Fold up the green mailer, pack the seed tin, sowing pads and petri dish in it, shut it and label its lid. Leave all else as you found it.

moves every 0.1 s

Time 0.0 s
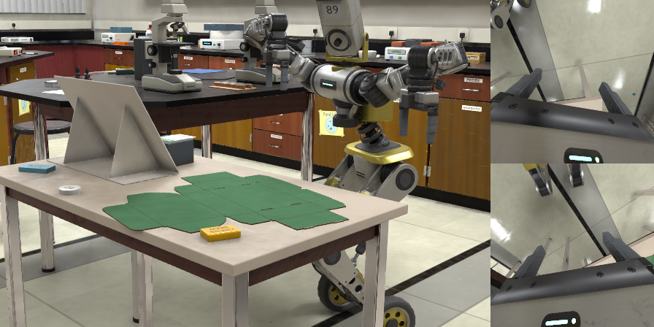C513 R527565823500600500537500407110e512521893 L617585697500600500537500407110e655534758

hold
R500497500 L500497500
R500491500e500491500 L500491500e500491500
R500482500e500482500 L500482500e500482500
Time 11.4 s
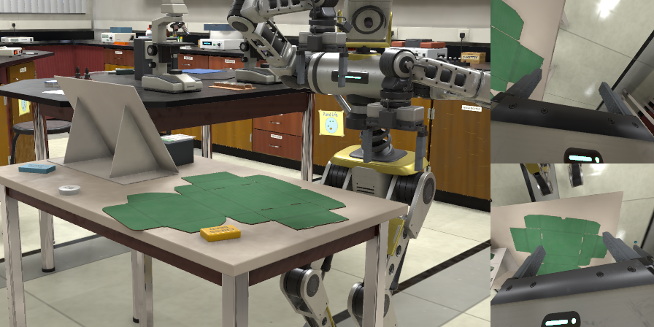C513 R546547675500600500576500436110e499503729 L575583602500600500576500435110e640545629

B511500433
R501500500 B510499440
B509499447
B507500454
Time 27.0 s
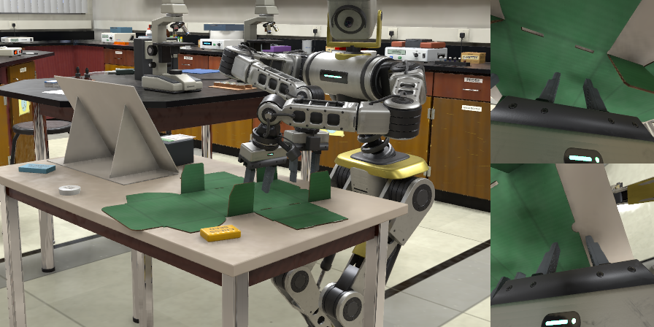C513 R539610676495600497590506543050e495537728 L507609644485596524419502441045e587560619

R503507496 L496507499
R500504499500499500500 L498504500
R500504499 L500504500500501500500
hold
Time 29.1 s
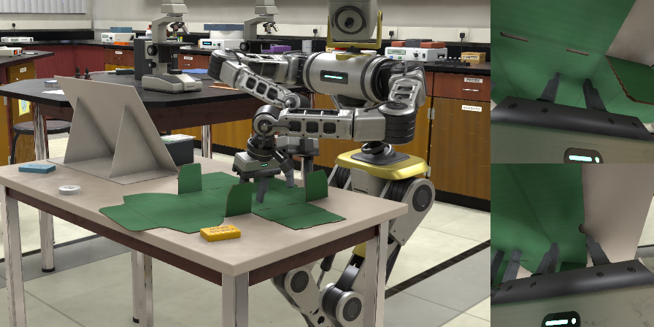C513 R536613673503593463579520558053e484540740 L504615643483595525416499446044e584563621

R492483494492500502500
R490482493495501501500
R487482491497501500500
R485483490498502498485
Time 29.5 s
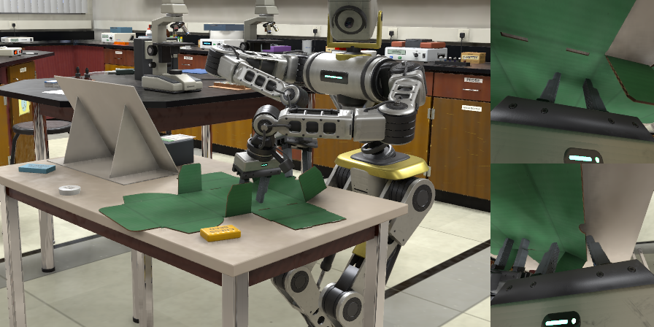C513 R535606672504590457579524557053e483537743 L504615643483595525416499446044e584563621

R484485490499503497500
R483487489500504496482
R483492489501503496500 L504513503
R482497489502503496500 L504512503
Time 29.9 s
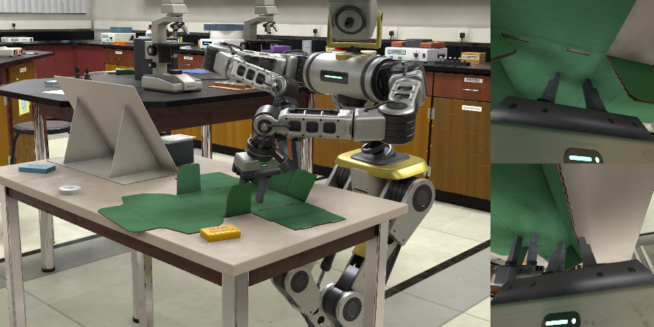C513 R530600669509590458582517554026e481536747 L503615642483595524416499446043e584562621

R484506491504502497500 L504510503
R489512493505502498487
R497514495506502497500 L503508503
R503511497508501495486 L503507503
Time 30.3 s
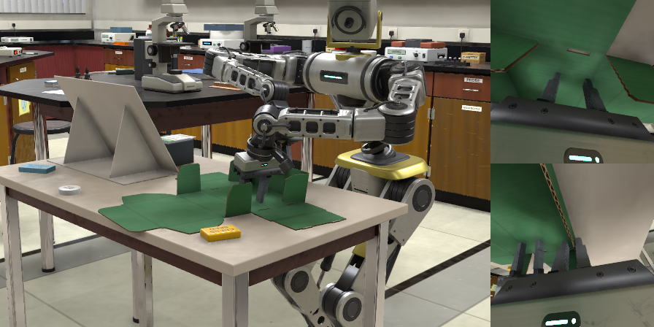C513 R526604666513593465584509553014e481540745 L504615643483596525416499446044e584562621

R503507498506500495500 L503506503
R502507499504499496500 L502505502
hold
R502507500502500499500
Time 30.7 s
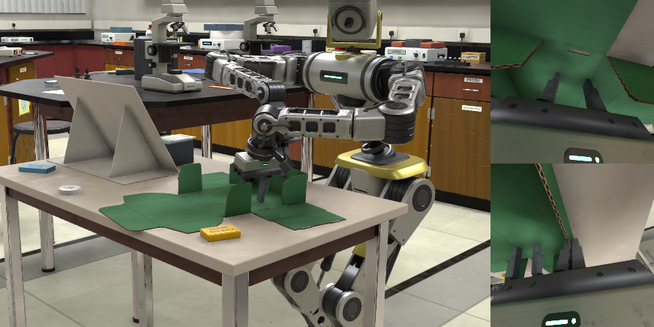C513 R527604666518594470584502554003e482541744 L504615643484596524416499446044e584562621

hold
hold
R502503501 L499501501
R503500500 L499497500
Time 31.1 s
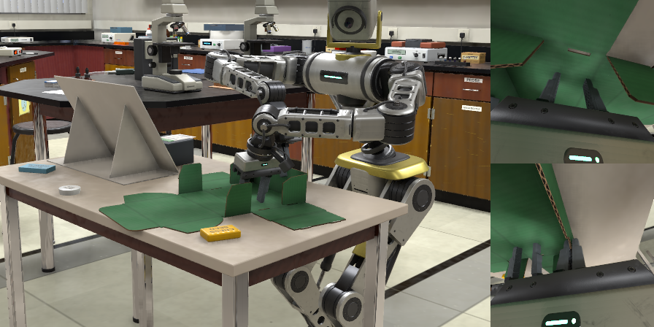C513 R527604665517594470584502554003e482541744 L504615643484596525416500446044e584562621

R509500499e504496493 L505496498e505494497
R515500497 L512497497
R512500498 L511499497
hold
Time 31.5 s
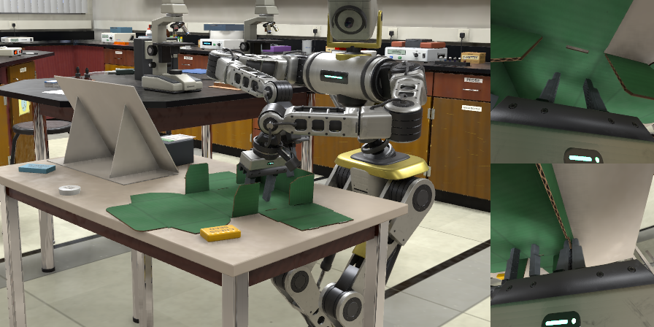C513 R531604665518594470584501554003e483540741 L507614642484596525416500446045e588561619

hold
hold
R501503500 L499485491496500498519
R501506500 L497469482492500496500
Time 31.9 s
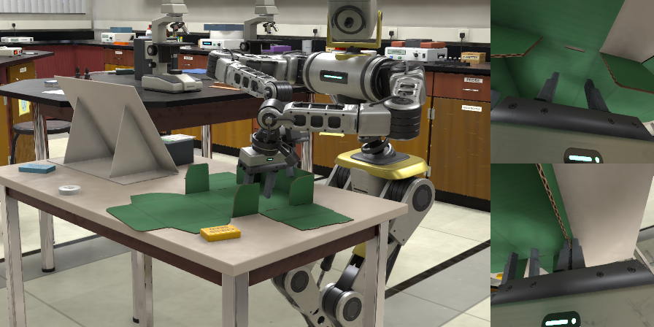C513 R531604665518594470584501554003e483540741 L507612641485596523416500446049e587560619

R500507501 L494459476490500494500
R500509501 L493461474490500493540
R500511501 L489473466489500493540
R500513501 L487490461489500493500
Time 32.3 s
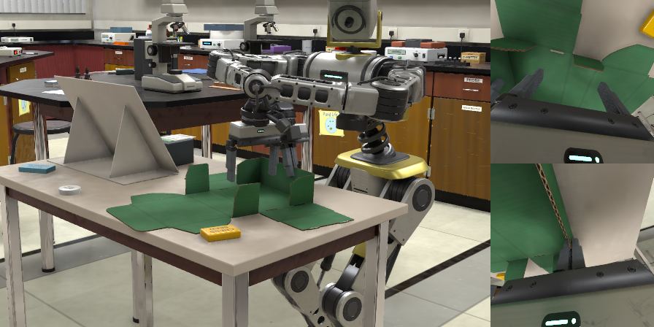C513 R531604664517594470584501554003e484541741 L504596629495600508416500446104e579550621

R500514501 L491510469492500495491
L497525482496500497500
L501536493498500499500e501511500
L503536500
